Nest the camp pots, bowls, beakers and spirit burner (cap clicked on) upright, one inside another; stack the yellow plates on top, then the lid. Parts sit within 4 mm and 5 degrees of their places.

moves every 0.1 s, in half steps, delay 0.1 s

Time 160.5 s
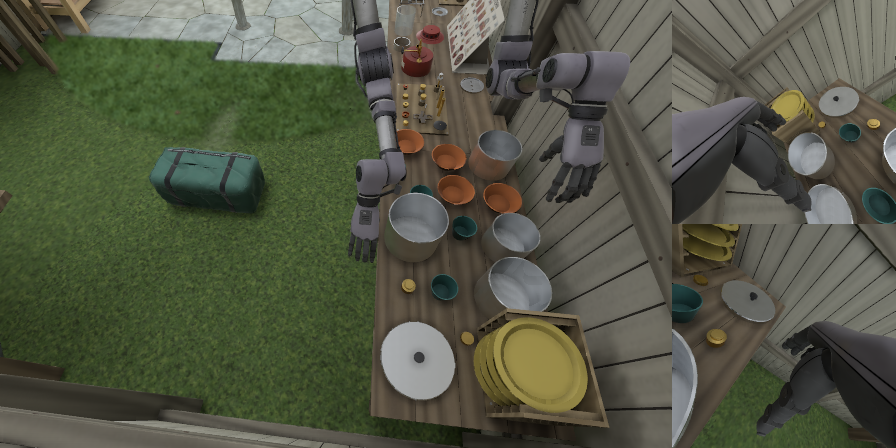C559 R520722368500600500490500400096t515488623i526605624m505606625r484606622l460602603e525645467 L620651372500600500510500600096t515512623i526394624m505394625r484394622l460398603e618650461

hold
Lt500502500i500498499m500499500
Lt500508497i501490495m500494497r500497499l500499500
Lt500516492i502480488m500487492r499489494l499494496
Lt500520488i503475482m500480486r498480487l498489492
Lt500518487i502480483m500481485r498479484l496482485
Lm500489490r499488489l496483484
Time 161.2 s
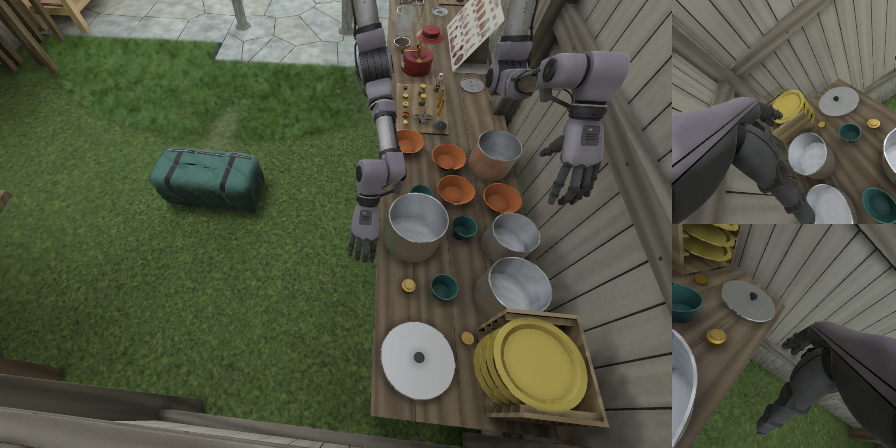C559 R520722368500600500490500400096t515488623i526605624m505606625r484606622l460602603e525645467 L620651372500600500510500600096t515531613i528374613m505377614r482378613l459391599e618650461

Lm500493493r499494494
Lr500496496
Ll499497495
R498500500
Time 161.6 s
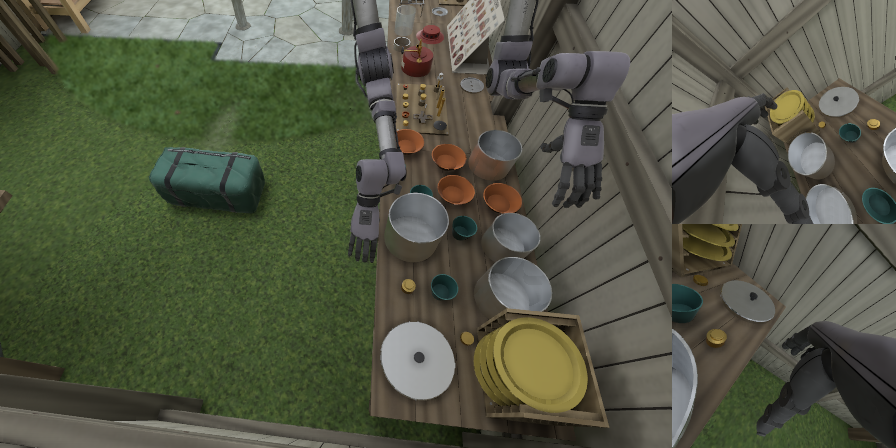C559 R520722368500600500490500400096t515488623i526605624m505606625r484606622l460602603e525645467 L620651372500600500510500600096t515537608i529368605m505367605r481368603l456377585e618650461

R491504506
R477510515498502502500
R463516528497504505500
R500500500500500500500
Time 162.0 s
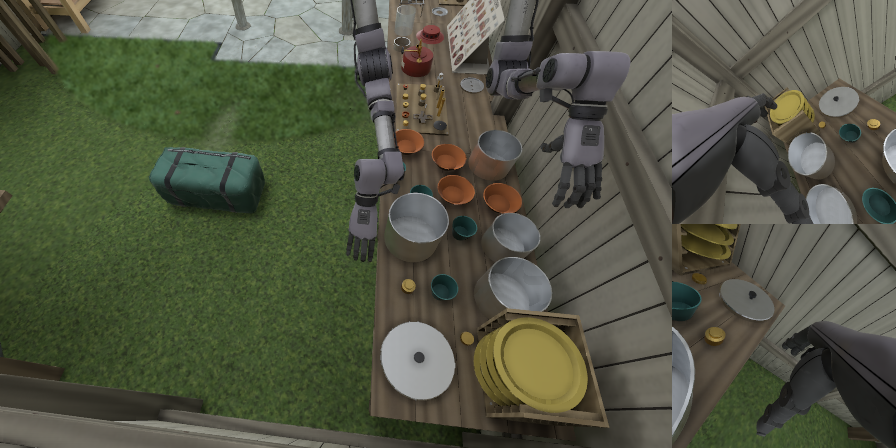C559 R517723370499600499489499401096t515488623i526605624m505606625r484606622l460602603e523647470 L620651372500600500510500600096t515537608i529368605m505367605r481367602l455377584e618650461

hold
hold
hold
hold
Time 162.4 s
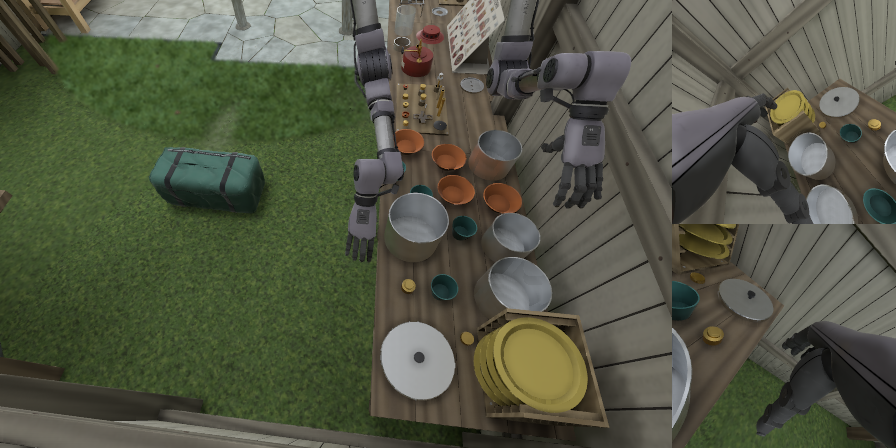C559 R518722369499600500490499401096t515488623i526605624m505606625r484606622l460602603e524646468 L620651372500600500510500600096t515537608i529368604m505367605r481367602l455377584e618650461

hold
R500500500 B504500500
B516498499
B531496499
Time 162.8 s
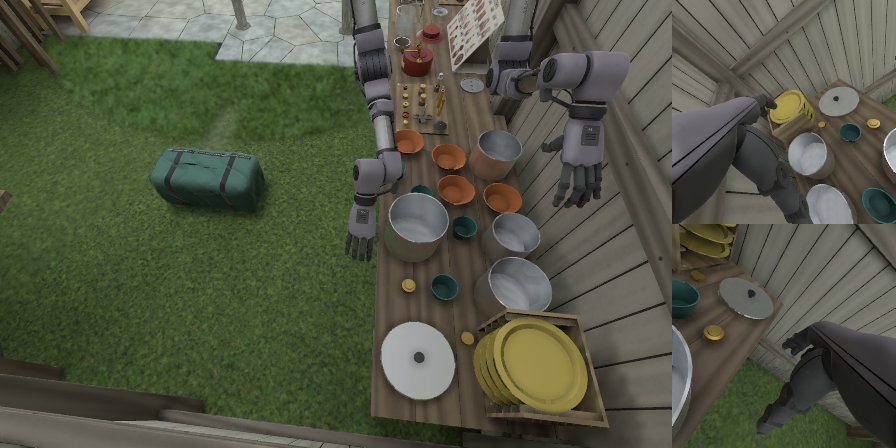C559 R518723368499600500490500401096t515488623i526605624m505606625r484606622l460602603e523646466 L620652372500600500510500600096t515537608i529368604m505367605r481367602l455377584e617650459

B545495498
B555494498
B558494497
B557494498
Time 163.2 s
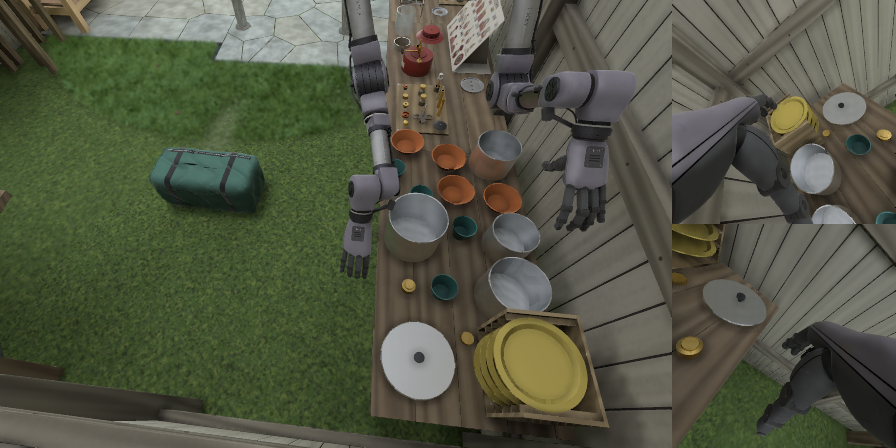C559 R513722349499600499489499401096t515488623i526605624m505606625r484606622l460602603e518646445 L615651352500600500510500599096t515537608i529368604m505367605r481367602l455377584e613650437

B552494498
B542495498
B528497498
B513499499
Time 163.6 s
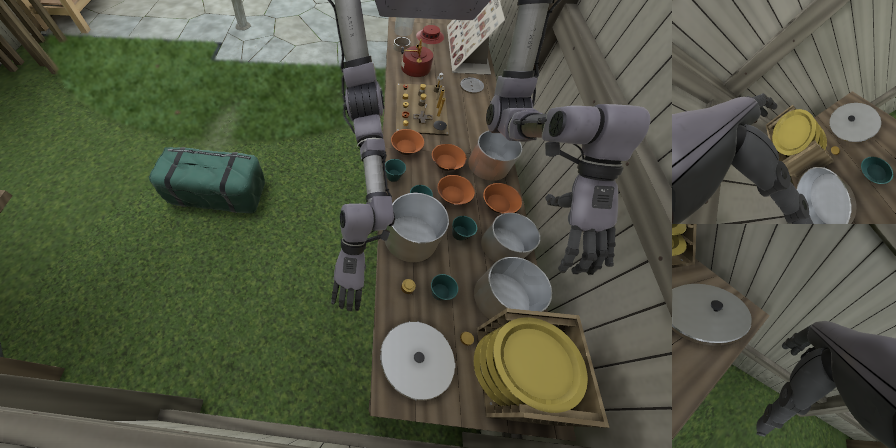C559 R507722328499600499489499401096t515488623i526605624m505606625r484606622l460602603e514646427 L609651331500600500511500599096t515537608i529368604m505367605r481367602l455377584e608650419

hold
hold
hold
hold
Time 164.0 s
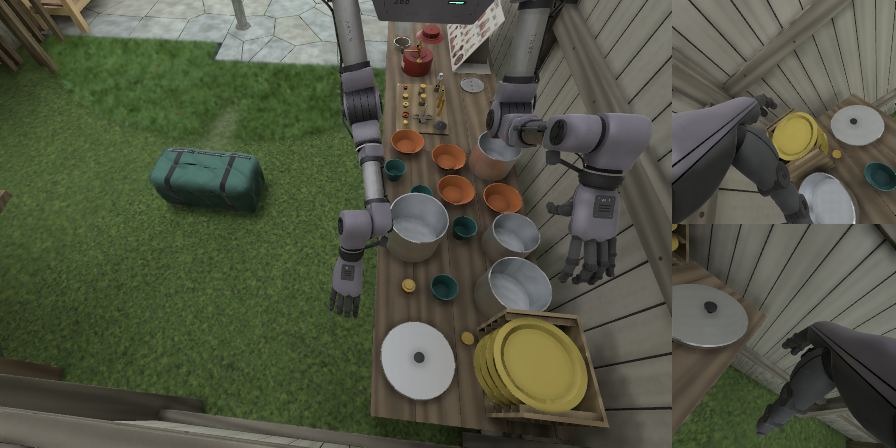C559 R507723328499600500488500401096t515488623i526605624m505606625r484606622l460602603e514646427 L609651330500600500511500599096t515537608i529368604m505367605r481367602l455377584e608650419

hold
hold
L506522501500496502500t500500499i500504503m500503503r500503503l501504505
L513546501501490504500t500496502i499507506m500506506r501507506l502507508
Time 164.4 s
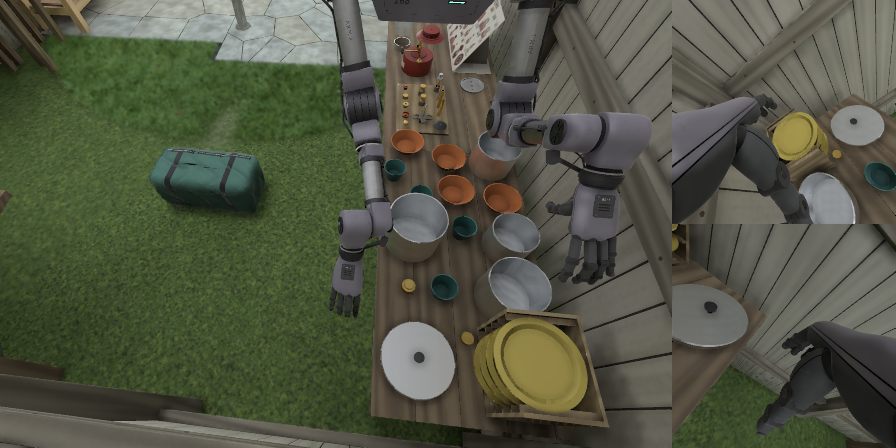C559 R507722327499600499488499401096t515488623i526605624m505606625r484606622l460602603e514646427 L610653330500600500510500599096t515537607i529368605m505367606r481368603l456378586e609650419

L517572504503484505500t500493506i499510509m500509509r501510509l502509509
L520588506504480507500t500490509i499511509m500511509r501511509l502509508
L522596508504480509500t500489508i499511509m500511509r501511508
L524602507502478510500t500489506i499511508m500511508r501511507l501504504
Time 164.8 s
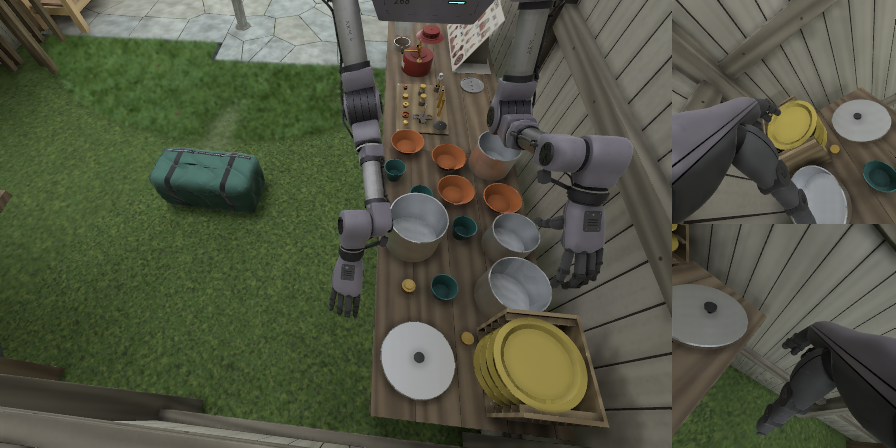C559 R507722328499600500488499401096t515488623i526605624m505606625r484606622l460602603e514646427 L613670331494600503497497600096t515527616i527381616m505380617r483381614l458389596e613654428

L524598507502478508500t500492504i499505504m500505504r501505503l501504503
L524600509504478507500t500496502i500503501m500501500r500504503
L524602509504480509500i500506502m500503500
L522598508502480510500t500508496i500502500m500503501r500500501
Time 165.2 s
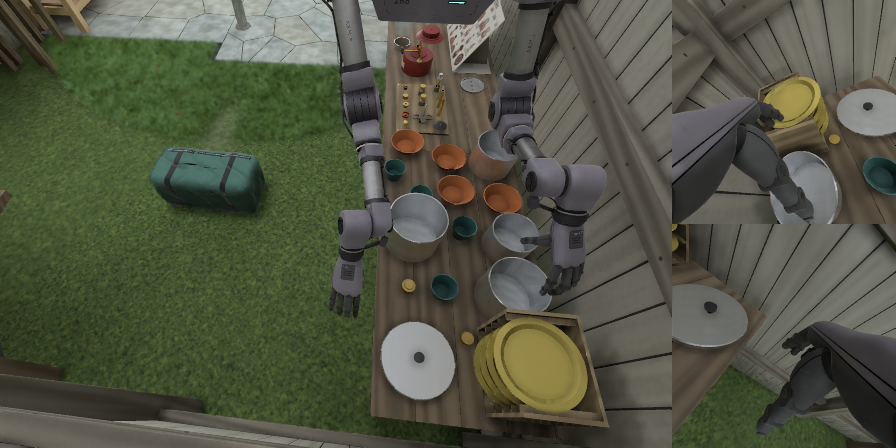C559 R507722328499600500488499401096t515488623i526605624m505606625r484606622l460602603e514646427 L618691332487599504482494598096t515519620i527389621m505385620r483387618l459393599e616656435

L522600508502478508500t500504497r500501500
L522598508502478508500t500499499
L522598508504480507500t500496501i500499500
L522588508504482507500t500494502i500501500m500501500r500499500
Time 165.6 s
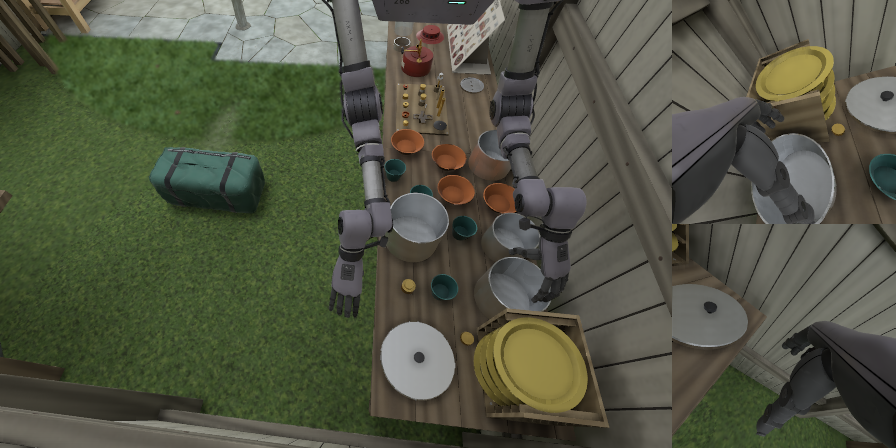C559 R507722328499600499488499401096t515488623i526605624m505606625r484606622l460602603e514646427 L623713334480598504468490594096t515520618i527389621m505388622r483388618l459393599e617656436

L515564505501486506500t500484505i500507502m500505501r500499500
L511544504500490502500t500499501i500499500m500499500
L504526501500494500500t500497501i500499500m500500501
L502510500t500507498i501495498m500497500
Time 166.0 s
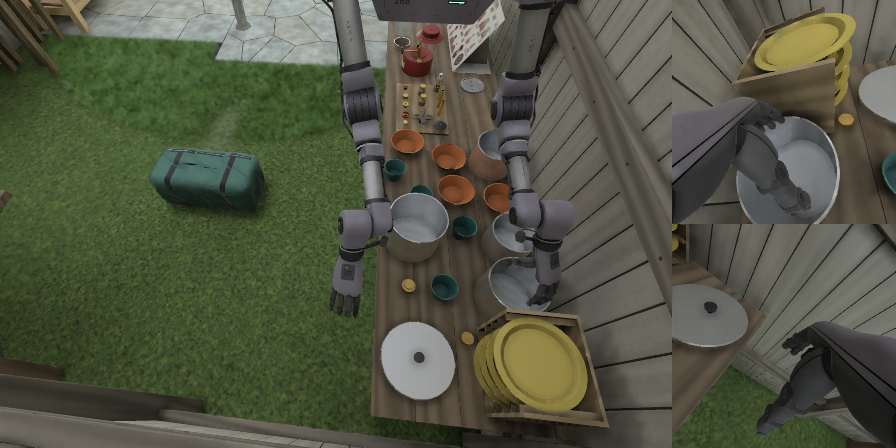C559 R507722328499600499488499401096t515488623i526605624m505606625r484606622l460602603e514646427 L625723335477597503461488591096t515514621i526390621m505389622r483387618l459393599e617656435

Li500498500
L500500500i500499500
hold
hold
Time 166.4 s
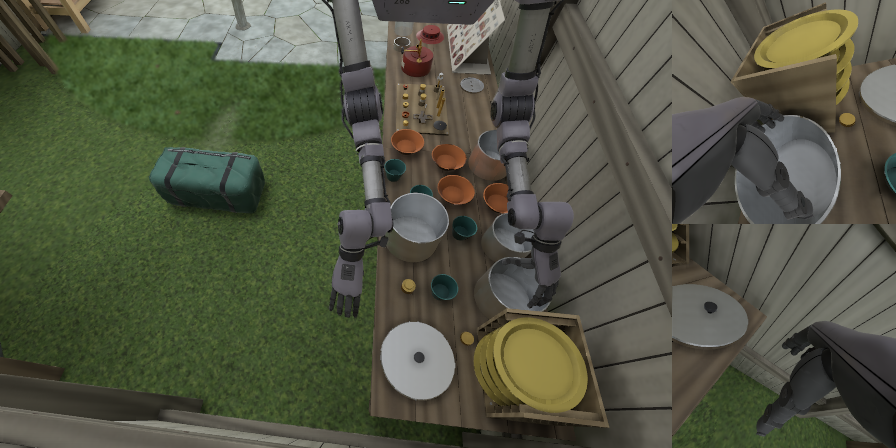C559 R507722328499600500488499401096t515488623i526605624m505606625r484606622l460602603e514646427 L625724335477597503460488591096t515518620i527389621m505388622r483387618l459393599e617656435

L500524500500498502500
L500550500
L500564502
L500564502t500503499i500498499m500498499r500498499l499498499
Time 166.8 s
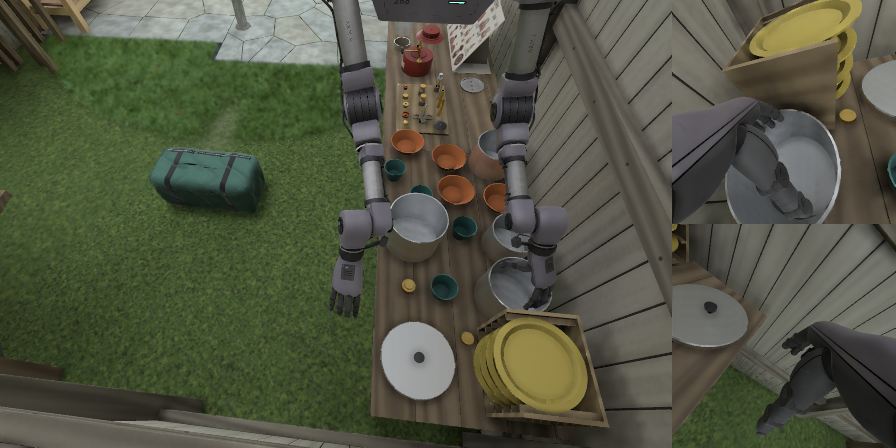C559 R507722328499600499488499401096t515488623i526605624m505606625r484606622l460602603e514646427 L625732335476597503460487591096t515518620i527389621m505388622r483387618l459393599e616655432

L500554500t500503498i500497498m500497498r500497498l499497498
L500544500t500502499i500498499m500498499r500499499l500498499
L500524500t500504498i500496497m500496497r500496497l499497497
L500508502t500507498i501494496m500494496r499494496l499494495
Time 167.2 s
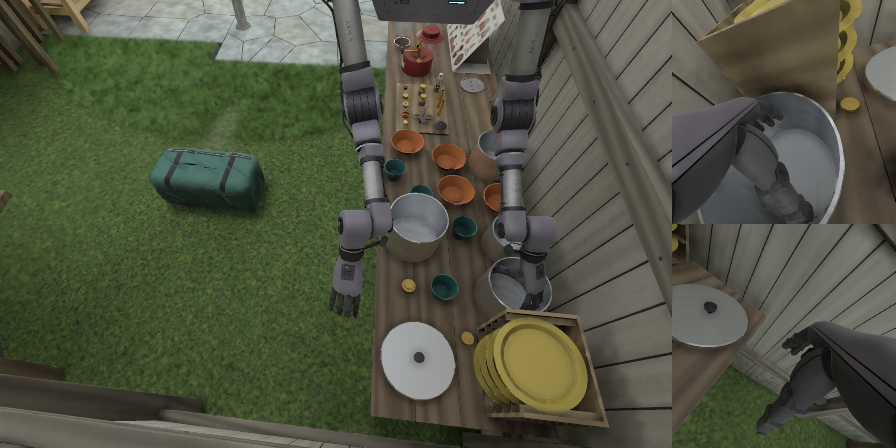C559 R507722328499600499488499401096t515488623i526605624m505606625r484606622l460602603e514646427 L625741335476597503460487591096t515521618i527386619m505384620r483385616l459390598e614653427

Lm500495496
Ll499497497
hold
L500500500t500505497i500498499m500497498r500498498l499498498
Lt500506496i500497498m500495497r500498498l499496497
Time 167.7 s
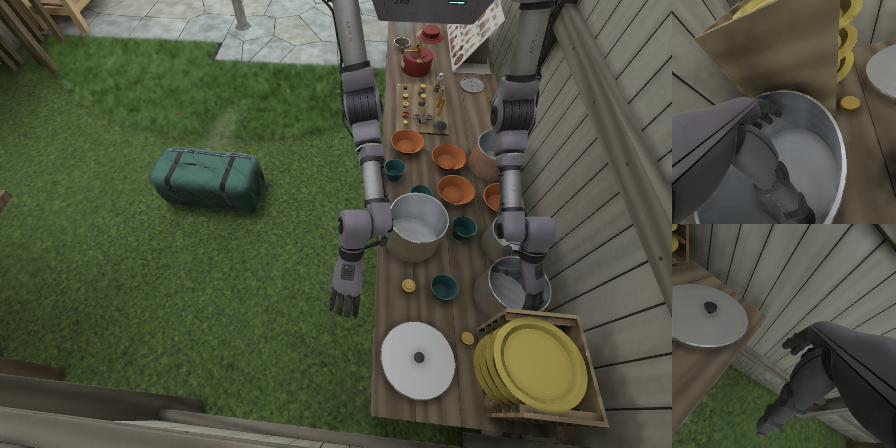C559 R507722328499600500488499401096t515488623i526605624m505606625r484606622l460602603e514646427 L625741335476597503460488591096t515525617i528380616m505381617r482379613l458388596e614653427

Lt501506495m500494496r500498498
L500500500t501508493i500498498m500493496l499496497
Lt501509492i500498498m500493496l499495495
L498498502t501512488i501495496m500490494r500497498l499494493
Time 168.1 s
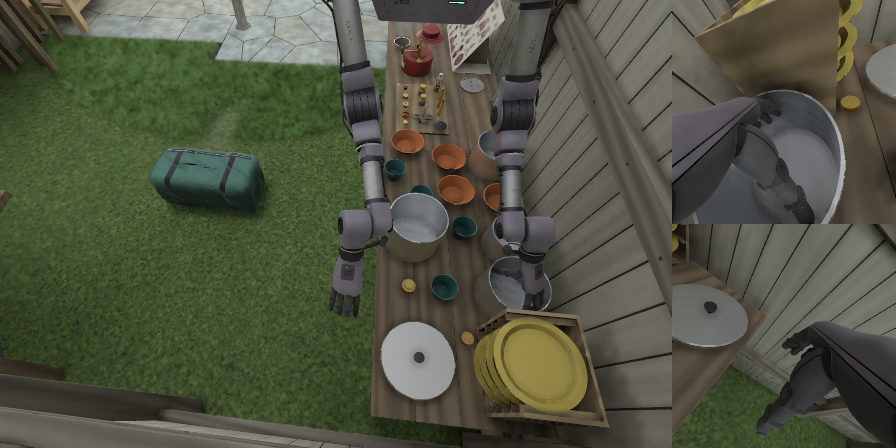C559 R507722328499600500488499401096t515488623i526605624m505606625r484606622l460602603e514646427 L625742335476597503460488591096t514524617i528379614m505379615r482377611l458386594e614653427

Lt502512488r500498499l498493492
L499498504t502517484i501492493m500487490r499495496l498492491
L499496504t502518486i501494496m500489493r500499499l498492491
L497496505t502525480i501492493m500486490r500496496l497489486
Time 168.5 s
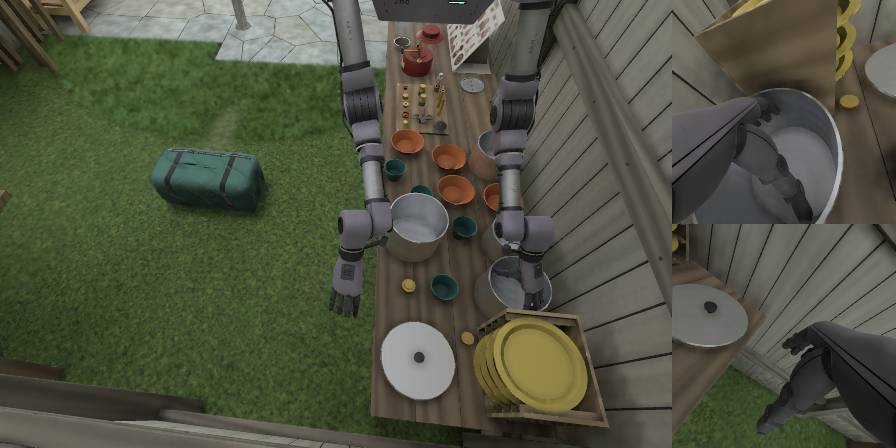C559 R507722328499600500488499401096t515488623i526605624m505606625r484606622l460602603e514646427 L625742336476597503460488591096t514521616i528376611m505376612r482373608l457384592e614654428

L497498505t503529477i501490491m500484488r500496496l497489486
Lt504531474i501489490m500483487l497489486
Lt505535470i501488491m500483487l497489485
Lt505537468i501488491m500483487l497489483
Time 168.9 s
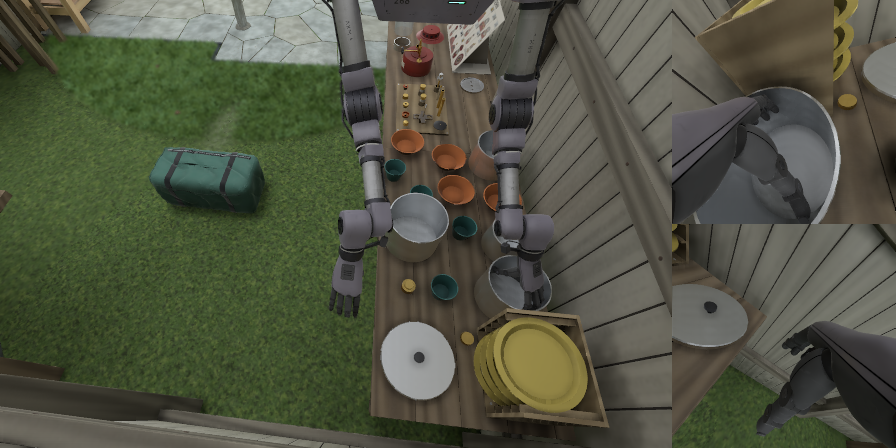C559 R507722328499600500488499401096t515488623i526605624m505606625r484606622l460602603e514646427 L624741337476597503460487591096t513518618i528374608m505374610r481370604l457381590e614654429

Lt506537468i501487491m500482487r500498499l497488482
Lt507538466i502487490m500482486l497488481
Lt508539466m500482486r500499500l497488480
Lt508540465i502487490m500481486r500501500l497487480
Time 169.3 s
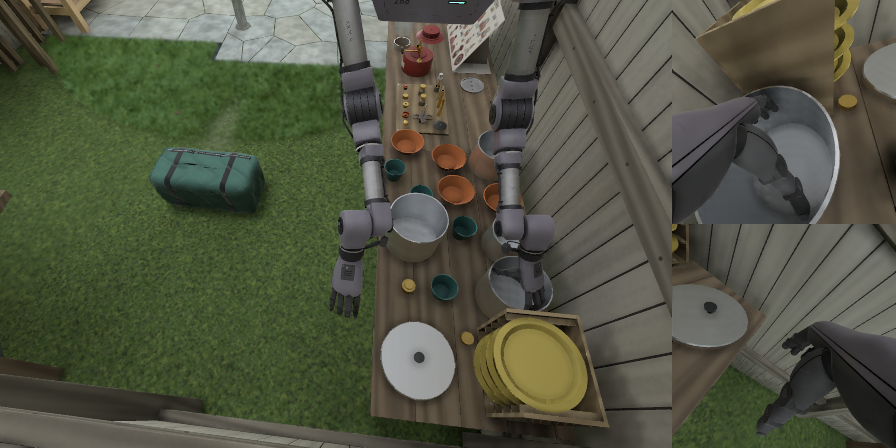C559 R507722327499600499488499401096t515488623i526605624m505606625r484606622l460602603e514646427 L624741337476597503460487591096t513517619i529372607m505372608r481368603l456380589e614654429

Lt509540464l497487479
L499500504t509541463i502487490m500481486
L499480504t510542462l497487479
L499452504t510542460i502487489l497487478
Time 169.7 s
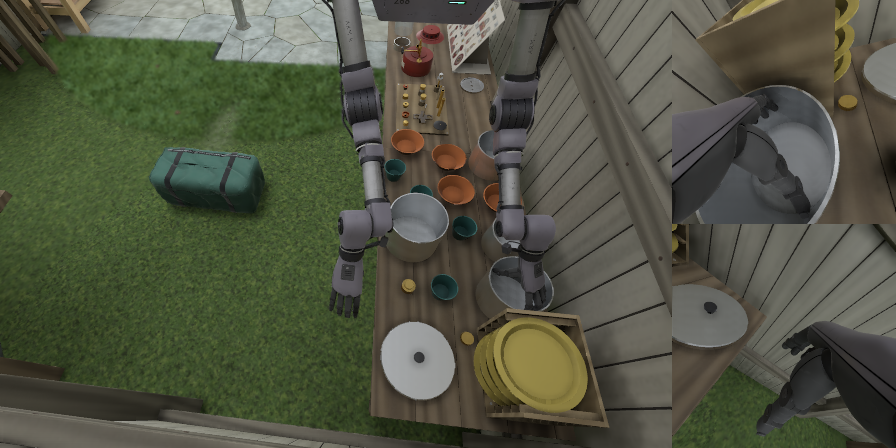C559 R507722327499600500488499401096t515488623i526605624m505606625r484606622l460602603e514646427 L624740337476597504460487591096t514515620i529371607m505370608r481369603l456380587e615655430

L500418502t510543460m500482486
L502398508498498500500t510543459l497487477
L500390520498496500500t510544459m500483486
L499392533500494500500t510544459l497487476
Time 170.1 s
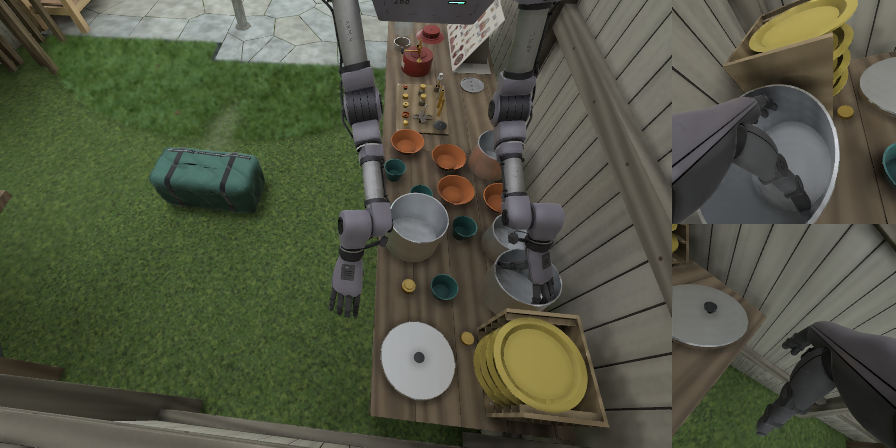C559 R507722328500600500488500401096t515488623i526605624m505606625r484606622l460602603e514646427 L624723339476597502459488590096t515514621i529370606m505368607r481369603l456379587e618657441

L498402549500492500500t510544458
L497410562500490500500t510544459
L495428583502486500500t510544459l497487476
L494448597502482500500t510544459i501489491m500485487l497487475
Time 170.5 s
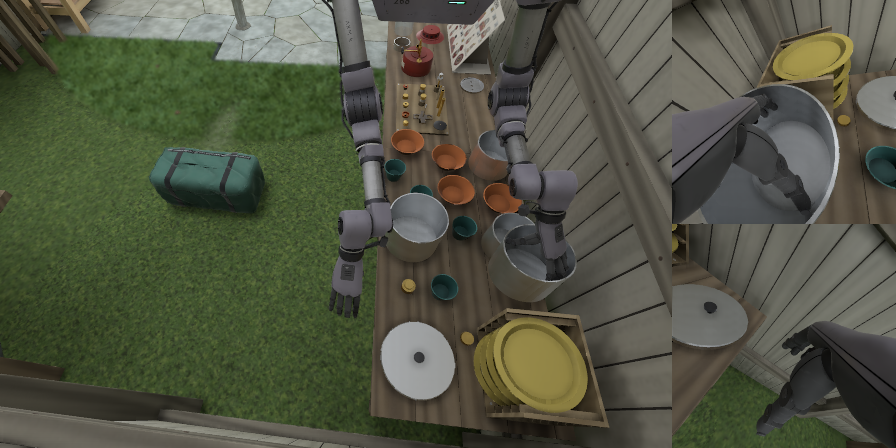C559 R507722328500600500488500401096t515488623i526605624m505606625r484606622l460602603e514646427 L624703350477597500452489587096t515513621i529369606m505368607r481369603l456379587e620659456

L494470606500480500500t510544459
L495482601500482500500t510545459
L497492580502486502500t510545459m500485488l497486474
L498496556502490502500t510545459
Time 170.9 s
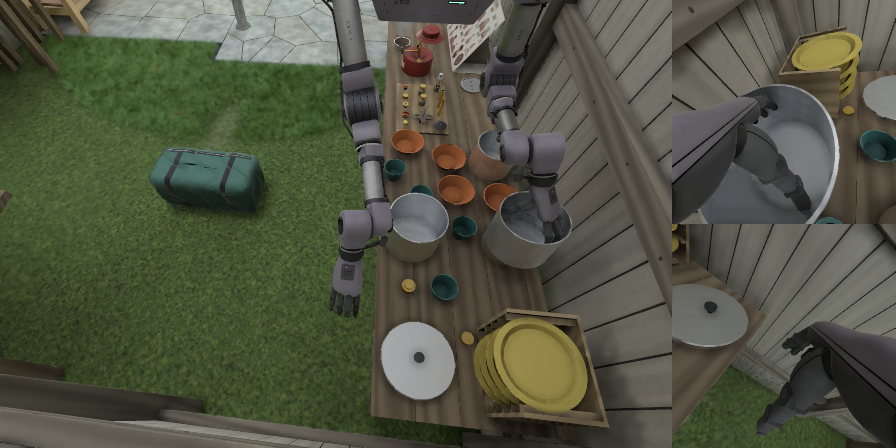C559 R507723328500600500488500401096t515488623i526605624m505606625r484606622l460602603e514646427 L622697371477597497441489580096t515513621i529369606m505368607r481369603l456379587e617658475

L500498529t510545459
Lt510545458m500486488l497486473
L500498500500500498500t510545459i501490491
Lt510545459m500486489
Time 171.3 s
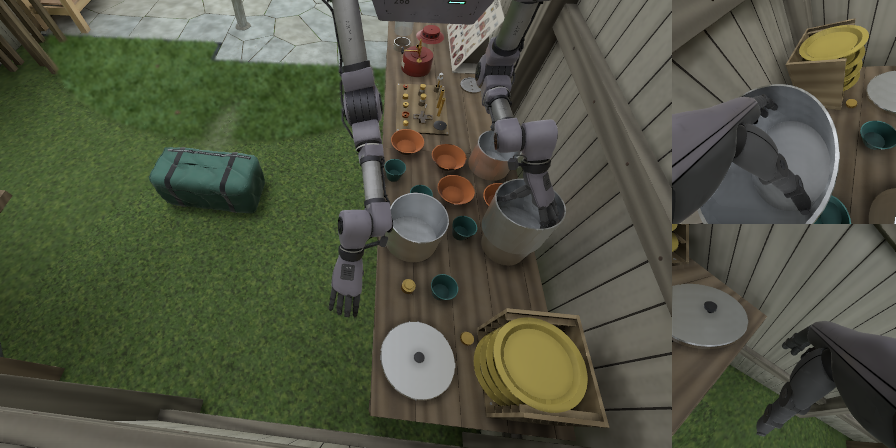C559 R507722328499600500488499401096t515488623i526605624m505606625r484606622l460602603e514646427 L622697376476597497439488578096t515513621i529369606m505368607r481369603l456379586e616657479

L500500500t510545458
Lt510545458
Lt510545458m500487489l497486472
Lt510545458
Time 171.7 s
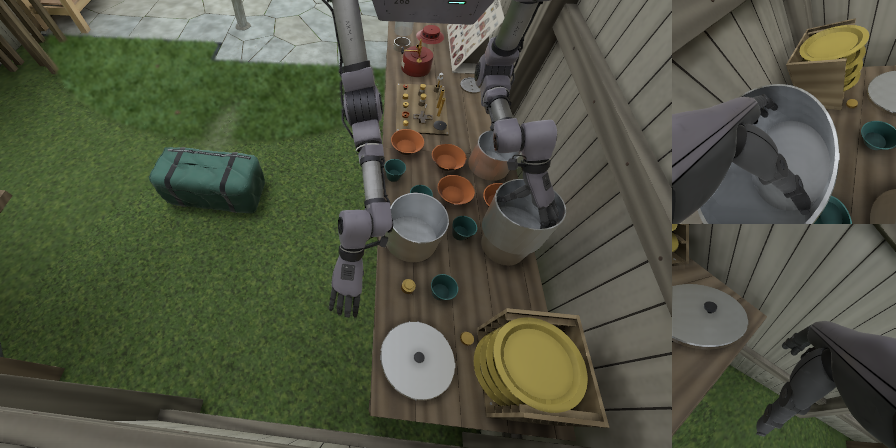C559 R507722328499600500488499401096t515488623i526605624m505606625r484606622l460602603e514646427 L622697376477597497438488578096t514513621i529369606m505368607r481369603l456379586e616657479

Lt511545458i501491491 B500495502
Lt511545458m500487490 B500486506
Lt511545458 B502475510
Lt510545458i501491492 B503465515
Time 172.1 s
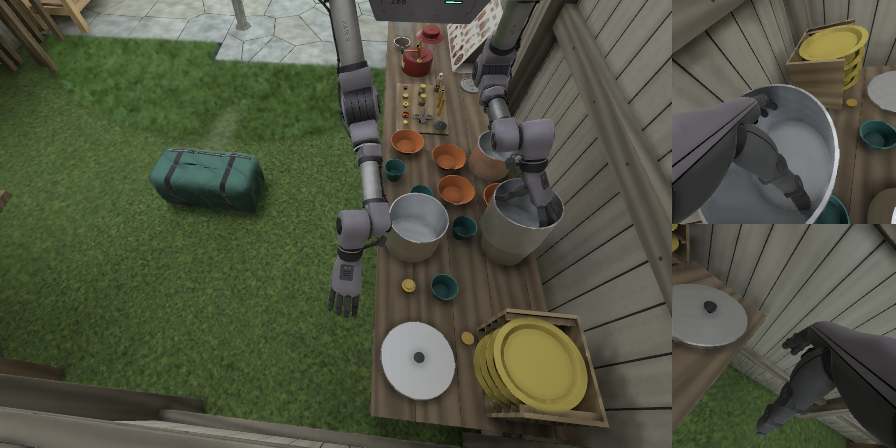C559 R504723327499600500490500401096t515488623i526605624m505606625r484606622l460602603e510646427 L619697378477597496437488577096t515513621i529369605m505368607r481369603l456379586e611657480

Lt510545458 B504455519
Lt511545459m500488491 B505447522
Lt511545459i501491493 B506441524
Lt511545458 B506435527
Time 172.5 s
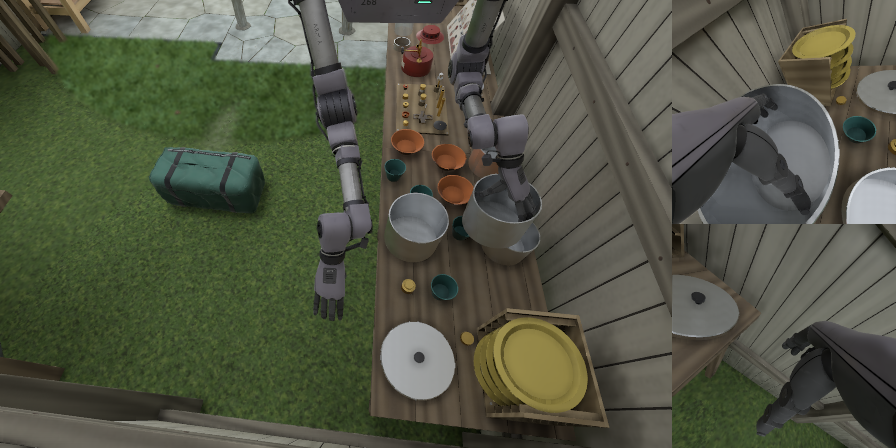C559 R492722325499600500496500400096t515488623i526605624m505606625r484606622l460602603e491646424 L603697382477597495432488573096t515513621i529369605m505368607r481369603l456379586e589657484

Lt510545458l496486471 B506432528
Lt510545459 B506431529
Lt511545459m500488492 B507432528
Lt511545459i501492493 B507433528
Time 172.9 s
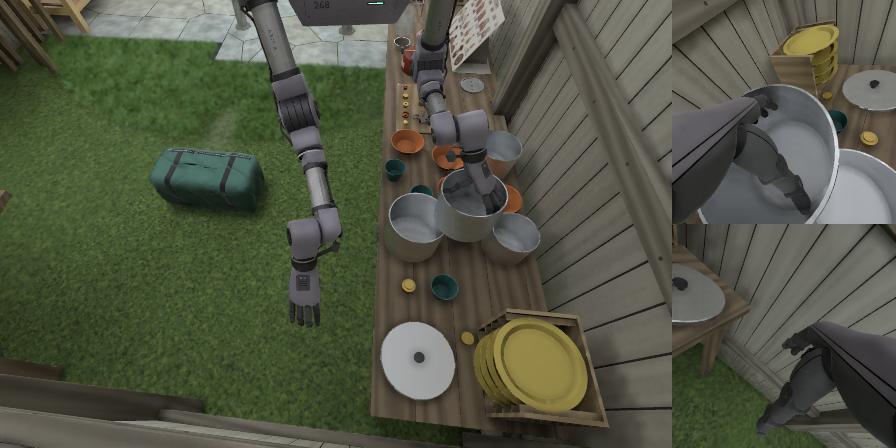C559 R476722320499600500504500400096t515488623i526605624m505606625r484606622l460602603e467646419 L582697387478597493427488567096t514513621i529369606m505368607r481369603l456379586e559657487

Lt511545458m500489492 B506436527
Lt510545458 B505443524
Lt511545458 B505450521
Lt511545458 B504459517
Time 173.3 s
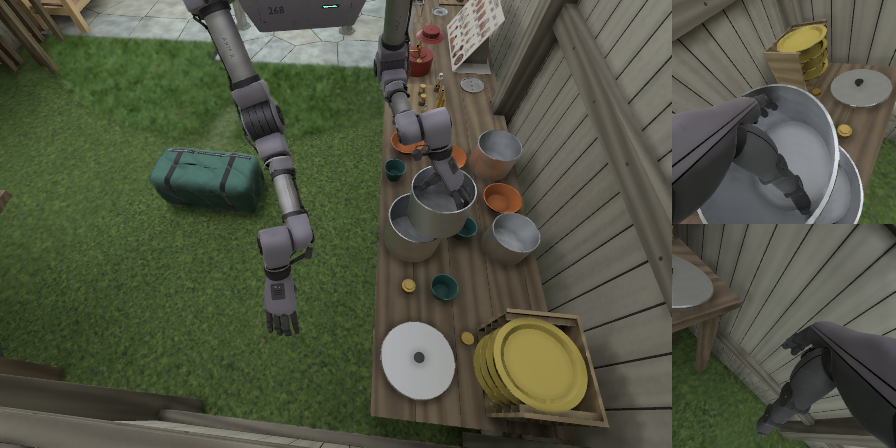C559 R462722315499600499512500401096t515488623i526605624m505606625r484606622l460602603e446646413 L563697389478597491422488561096t514513621i529369606m505368607r481369603l456379587e533657487

Lt511545458m500490492 B503468513
Lt511545458 B502479509
Lt511545459i501492494m500490493 B501490504
Lt511545459
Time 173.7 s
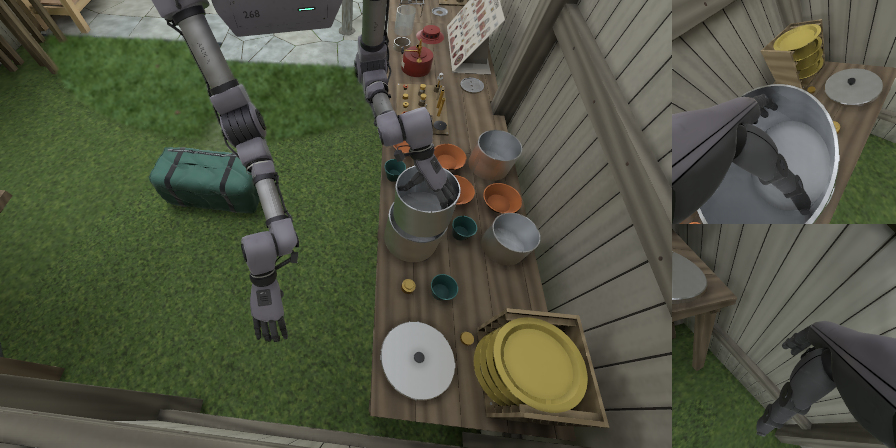C559 R457722312500600499515499401096t515488623i526605624m505606625r484606622l460602603e438646410 L555697389479597491420488559096t514513621i529369606m505368607r481369603l456379587e523657487

Lt511545459
Lt511545459
Lt511545459
Lt511545458i501493493
Lt511545458m500491493
Lt511544458
Lt511544459i501493494
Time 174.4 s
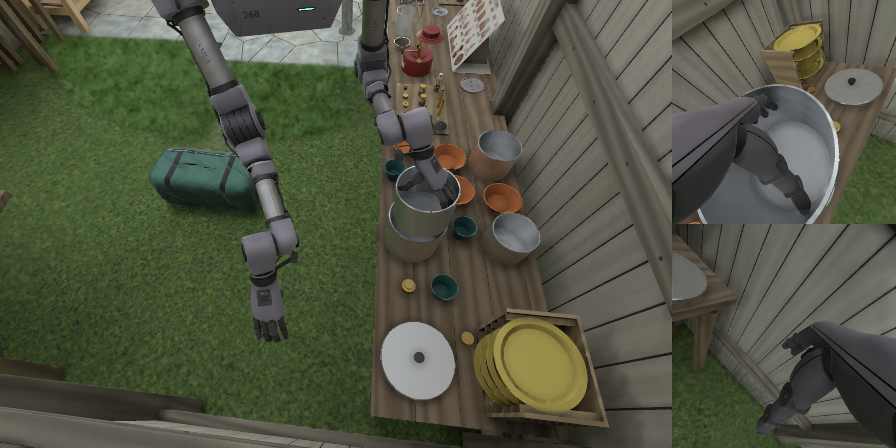C559 R457722313500600499514499401096t515488623i526605624m505606625r484606622l460602603e438646410 L556697389479597491420488559096t514513621i529370606m505368607r481369603l456379587e523657487

Lt511544458
Lt511544458
L500500500t511544458
Lt511544458
Lt511544459
Lt511544459m500491494
Lt511544459i501493495
Lt511544459
Lt511544459
Lt511544459
Lt511544459
Lt511544459
Lt511544459
Lt511544459
Lt511544459
Lt511544459
Lt511544459
Lt511544459i501494495
Lt511544459
Lt511544459m500492494
Lt511544459
Lt511544459
Lt511544458i501494494
Lt511544459
Lt511544459m500491494
